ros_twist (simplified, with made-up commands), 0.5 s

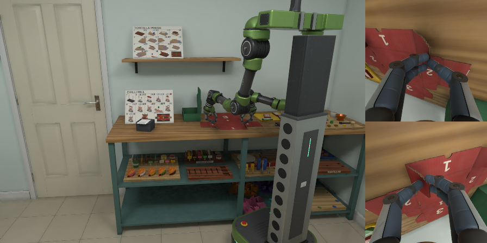R 458 -65 940, 35 17 -92, 40 86 31, 5, tips 0 -15 145, 12 6 145, -12 10 147. L 581 149 940, 4 -40 -92, 54 78 -31, 0, tips 0 10 144, 12 -4 145, -12 -4 145. Base. Camera -1032 1237 1542, 85 -43 -30, -45 -89 -1

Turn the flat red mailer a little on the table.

right_twist: {linear: {x: -0.037, y: -0.037, z: -0.001}, angular: {x: 0.01, y: -0.01, z: 0.23}}
right_gripper: {position: 0.000}
right_thumb: {thumb_x: 0.000, thumb_y: 0.000, thumb_z: 0.000}
right_index: {index_x: 0.000, index_y: 0.001, index_z: 0.002}
right_middle: {middle_x: 0.000, middle_y: 0.000, middle_z: 0.000}
left_twist: {linear: {x: -0.090, y: -0.010, z: 0.001}, angular: {x: 0.01, y: 0.00, z: 0.23}}
left_gripper: {position: 0.000}
left_thumb: {thumb_x: 0.000, thumb_y: 0.000, thumb_z: 0.000}
left_index: {index_x: 0.000, index_y: 0.000, index_z: 0.000}
left_middle: {middle_x: 0.000, middle_y: 0.000, middle_z: 0.000}
cmd_vel: {linear: {x: 0.000, y: 0.000}, angular: {z: 0.000}}
